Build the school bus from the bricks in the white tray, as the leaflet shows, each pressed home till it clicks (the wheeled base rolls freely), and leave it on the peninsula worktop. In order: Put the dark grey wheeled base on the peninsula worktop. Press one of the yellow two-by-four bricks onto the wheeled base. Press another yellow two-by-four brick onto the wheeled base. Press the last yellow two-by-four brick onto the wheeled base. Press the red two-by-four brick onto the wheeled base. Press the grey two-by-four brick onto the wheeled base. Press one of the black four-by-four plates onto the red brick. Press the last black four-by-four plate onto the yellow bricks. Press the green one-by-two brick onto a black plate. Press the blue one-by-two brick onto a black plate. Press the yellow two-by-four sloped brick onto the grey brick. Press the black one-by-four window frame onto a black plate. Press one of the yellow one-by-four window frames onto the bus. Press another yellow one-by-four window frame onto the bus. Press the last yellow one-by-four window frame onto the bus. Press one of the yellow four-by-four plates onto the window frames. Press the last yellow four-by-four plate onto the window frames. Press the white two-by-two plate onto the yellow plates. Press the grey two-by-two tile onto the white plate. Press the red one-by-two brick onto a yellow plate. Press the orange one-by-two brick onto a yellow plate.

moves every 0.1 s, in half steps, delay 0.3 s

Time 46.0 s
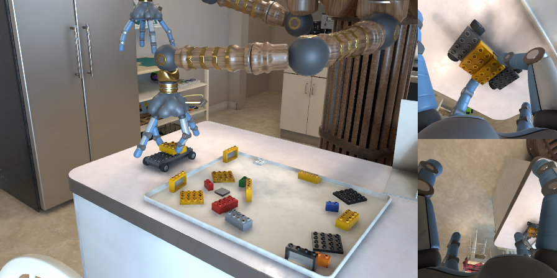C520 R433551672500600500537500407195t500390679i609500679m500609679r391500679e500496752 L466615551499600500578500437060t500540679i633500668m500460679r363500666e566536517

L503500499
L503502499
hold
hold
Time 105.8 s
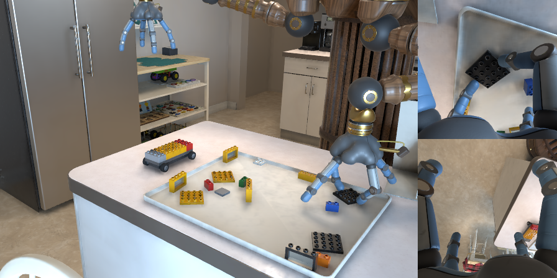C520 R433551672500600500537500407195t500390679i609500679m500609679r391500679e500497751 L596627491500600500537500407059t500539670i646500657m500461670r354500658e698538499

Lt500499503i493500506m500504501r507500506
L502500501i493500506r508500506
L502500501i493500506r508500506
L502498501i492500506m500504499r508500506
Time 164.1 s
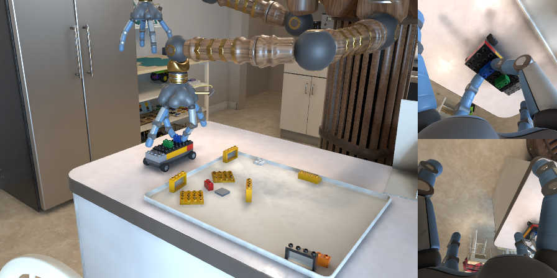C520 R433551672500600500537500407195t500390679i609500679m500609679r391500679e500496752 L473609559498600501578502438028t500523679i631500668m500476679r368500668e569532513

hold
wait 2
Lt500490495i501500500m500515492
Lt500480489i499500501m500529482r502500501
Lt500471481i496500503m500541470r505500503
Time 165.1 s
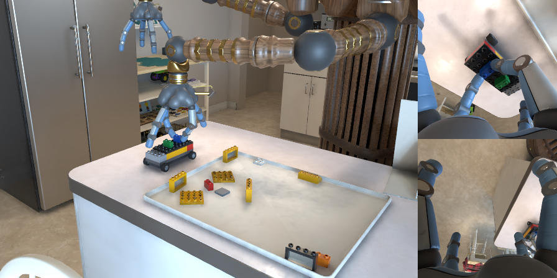C520 R433551672500600500537500407195t500390679i609500679m500609679r391500679e500496752 L473609559498600501578502438025t500522678i631500668m500477678r369500669e569532513

L503514499i494500503r505500502e494502506
L503514499i496500502r504500502e494502506
Le493512507
L503510499
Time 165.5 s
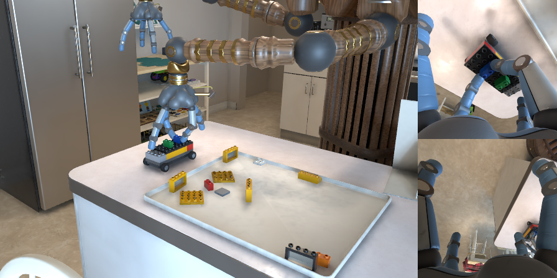C520 R433551672500600500537500407195t500390679i609500679m500609679r391500679e500496752 L473610559498600501578502438025t500521678i620500675m500477678r380500675e569533513

L503504499
L503500499
L503498499
L504496501
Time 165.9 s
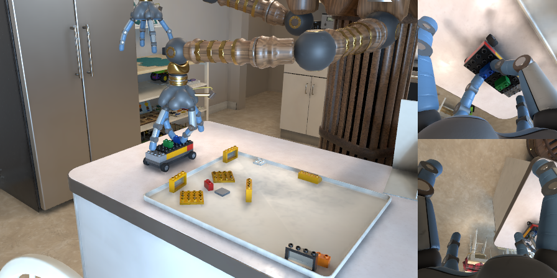C520 R433551672500600500537500407195t500390679i609500679m500609679r391500679e500495752 L473611559498600501578502438024t500521678i617500677m500477678r383500677e569533514

hold
hold
hold
hold
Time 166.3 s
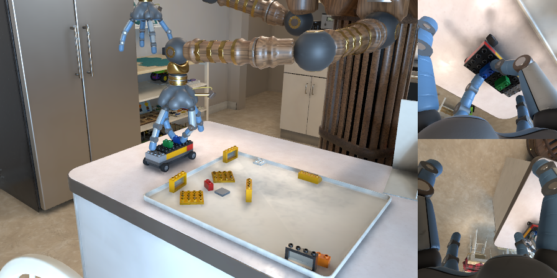C520 R433551672500600500537500407195t500390679i609500679m500609679r391500679e500495752 L473610559499600501578502438024t500521678i616500677m500477678r384500677e569533513

hold
Lt500484491m500525486
Lt500498499m500503499
Lt500501500m500499500
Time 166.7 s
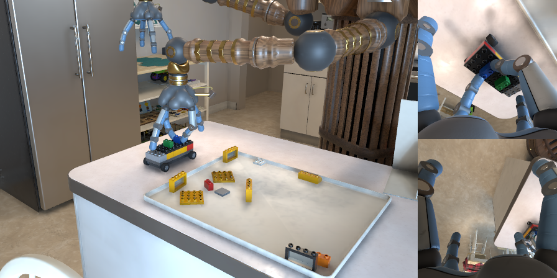C520 R433551672500600500537500407195t500390679i609500679m500609679r391500679e500495752 L473610559499600501578502438024t500521678i616500677m500477678r384500677e569533513

Lt500501500m500499500
Lt500501499m500499499
Lt500502499m500498499
Lt500503499m500497499
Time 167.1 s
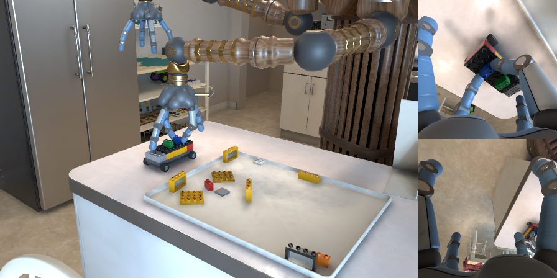C520 R433551672500600500537500407195t500390679i609500679m500609679r391500679e500495752 L473610559498600501578502438028t500523679i616500677m500475679r384500677e569532513

Lt500502500m500498500
Lt500502501i512500494r488500494
Lt500502501i517500491m500499501r483500491
Li517500490r480500487
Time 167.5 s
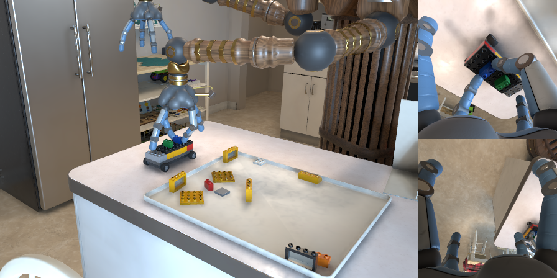C520 R433551672500600500537500407195t500390679i609500679m500609679r391500679e500495752 L473610559498600501578502438032t500525678i616500677m500474678r384500677e569533513

Li514500490r485500489
Lt500501500i512500491r488500490
L503488499i510500492r492500494
L503464499r495500496
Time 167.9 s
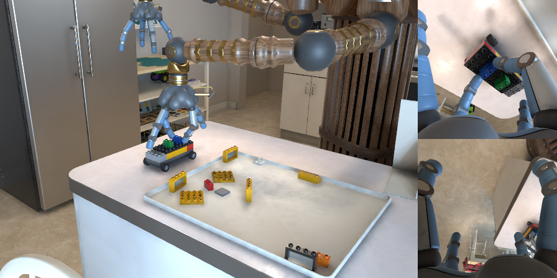C520 R433551672500600500537500407195t500390679i609500679m500609679r391500679e500495752 L473610559498600501578502438037t500528678i632500669m500471679r368500668e569533513

Re497504491 L519452493t500505500m500495500e507474493
L551458481t500511500i501500499m500489500
L580472469499500502500t500515500i501500499m500484500r499500499
L594486461t500513500m500487500
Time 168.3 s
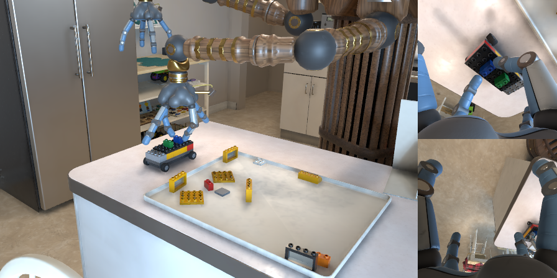C520 R433551672500600500537500407195t500390679i609500679m500609679r391500679e500495752 L473607559498600501578502438038t500529678i645500659m500471679r355500658e569531513

L601498458498500499500t500507500m500492500e576498449
L603502459i502500498e580496454
L602500461e586500456
L603502462e587502461
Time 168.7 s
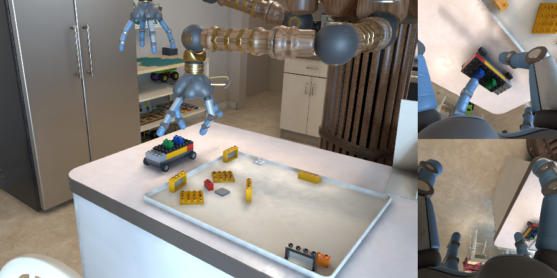C520 R433551672500600500537500407195t500390679i609500679m500609679r391500679e500495752 L488600553497600500578502438068t500544679i644500659m500457679r354500658e583527503

L604502461498498499500e592502465
L603502459e593500470
L602500461498500499500e592498476
L602500461e600498479
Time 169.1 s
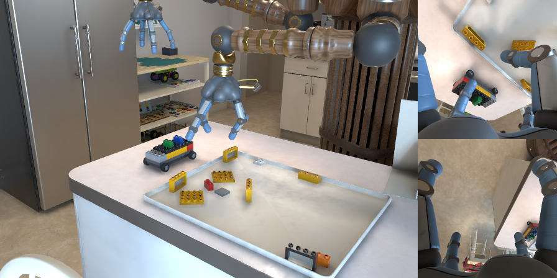C520 R433551672500600500537500407195t500390679i609500679m500609679r391500679e500495752 L510601544497600499578502438073t500547679i644500659m500454679r354500658e603526492

L602502461e604498484
L602502461498500499500
L602500461
L602500461
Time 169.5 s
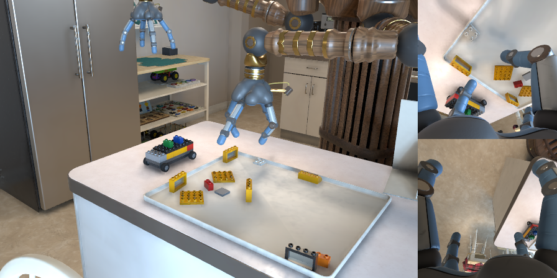C520 R433551672500600500537500407195t500390679i609500679m500609679r391500679e500495751 L532601535496600497579501438073t500547679i644500659m500454679r354500658e626525486

L602500461498500499500e611492510
L601502463
L588508467
L563524477
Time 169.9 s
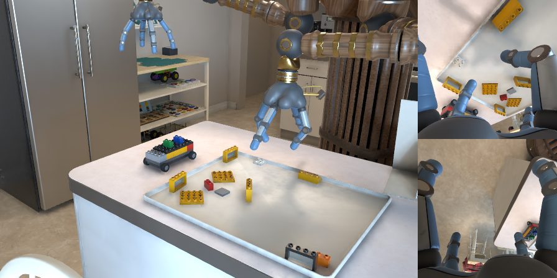C520 R433551672500600500537500407195t500390679i609500679m500609679r391500679e500496751 L555602526496600497579501438073t500547679i644500659m500454679r354500658e653525485

L536538488
L515544495
L503534499498498499500
L501514503
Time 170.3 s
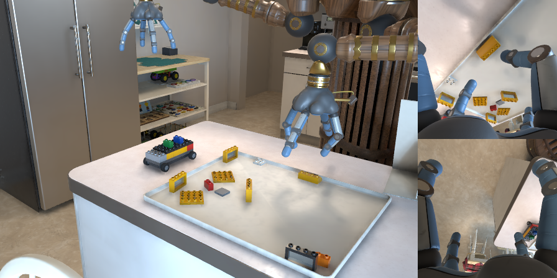C520 R433550672500600500537500407195t500390679i609500679m500609679r391500679e500496751 L572603519495600496578501438073t500547679i644500659m500454679r354500658e675526489

hold
hold
L502498501
hold
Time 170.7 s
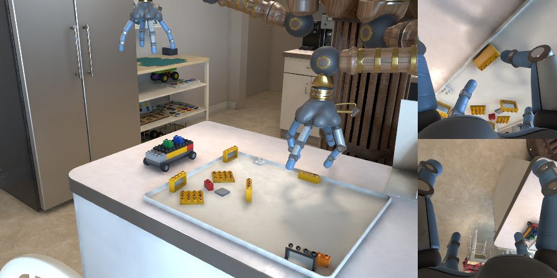C520 R433551672500600500537500407195t500390679i609500679m500609679r391500679e500496751 L575612518496600496579501439073t500547679i644500659m500454679r354500658e677530490

hold
L499500502
hold
L501498503
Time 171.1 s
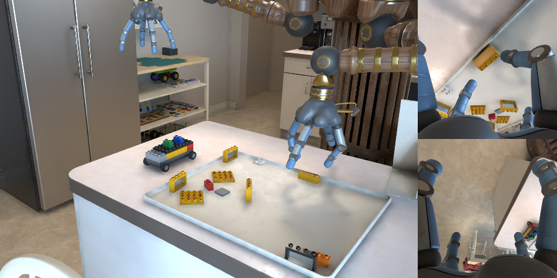C520 R433551672500600500537500407195t500390679i609500679m500609679r391500679e500496751 L575611518496600495579500439073t500547679i644500659m500454679r354500658e677530490

hold
hold
L503518502
L503538502500502500500
L502544501
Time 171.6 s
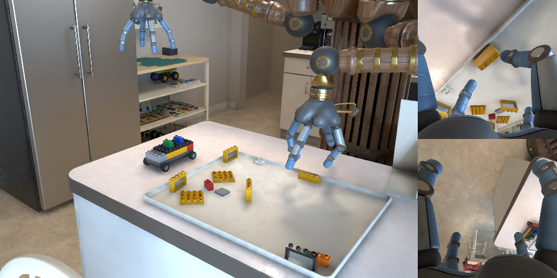C520 R433551672500600500537500407195t500390679i609500679m500609679r391500679e500496751 L575612518496600495579500439073t500547679i644500659m500454679r354500658e677530490

L501540503
L501534503
L502524501
L503512502
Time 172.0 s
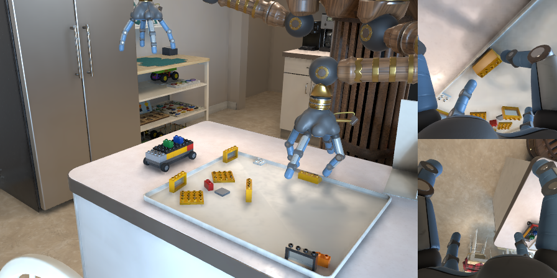C520 R433551672500600500537500407195t500390679i609500679m500609679r391500679e500496751 L575620518496600496578500438073t500547679i644500659m500454679r354500657e676535490

hold
hold
Lt500498500i502500498m500502500
Lt500492500m500508500
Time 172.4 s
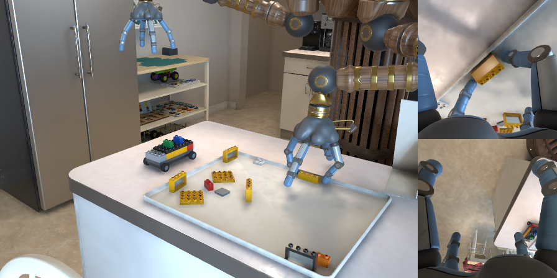C520 R433551672500600500537500407195t500390679i609500679m500609679r391500679e500496751 L575624518496600496578500438073t500547679i644500659m500454679r354500657e676539490

Lt500489500m500511500
Lt500498499i502500498m500504499r501500501
Lt500499499i499500501m500504498r506500505
Lt500496499i498500502m500506498r507500506
Li497500502r508500506
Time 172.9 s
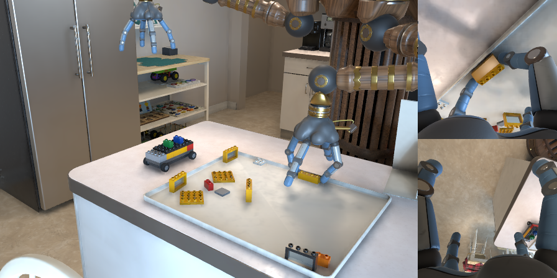C520 R433551672500600500537500407195t500390679i609500679m500609679r391500679e500496751 L575624518496600496578500438061t500540679i643500660m500459679r354500657e676539490

Li497500502r508500506
Li498500502r507500505
Li495500504
hold
